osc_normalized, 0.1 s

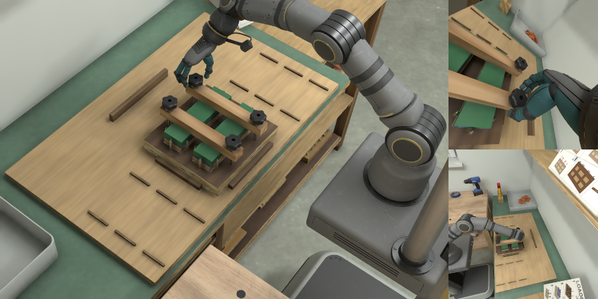R 595 54 143, 0 0 -100, 42 91 0, 47, tips 12 9 104, 18 69 105, 3 69 105. Base. Camera -111 1003 1326, 34 -53 -78, -80 -60 6

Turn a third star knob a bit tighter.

[0.000, 0.000, 0.000, 0.000, 0.000, 0.000, 0.09, 0.000, 0.000, 0.000, 0.000, 0.000, 0.000, 0.000, 0.000, 0.000, 0.000, 0.000, 0.000]
